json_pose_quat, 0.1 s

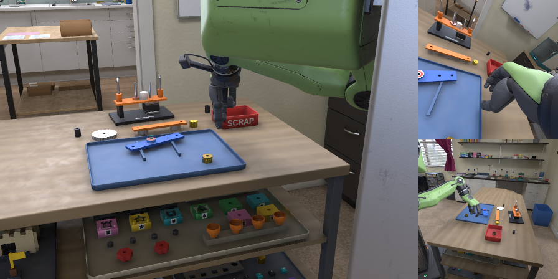R 370 -376 929, 2 -2 -100, 49 -87 3, 32, tips 15 23 124, 24 70 126, 6 70 126, -10 40 66. Base. Camera -135 445 1245, 51 -78 -36, -84 -54 -1
{"arm": {"position": [0.370, -0.376, 0.929], "rotation": [0.014, 0.967, 0.253, 0.004], "gripper": 0.032, "thumb": [0.015, 0.023, 0.124], "index": [0.024, 0.070, 0.126], "middle": [0.006, 0.070, 0.126], "ring": [-0.010, 0.040, 0.066]}, "base": [0.000, 0.000, 0.000]}

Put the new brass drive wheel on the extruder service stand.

{"arm": {"position": [0.363, -0.350, 0.926], "rotation": [0.008, 0.946, 0.324, 0.003]}}
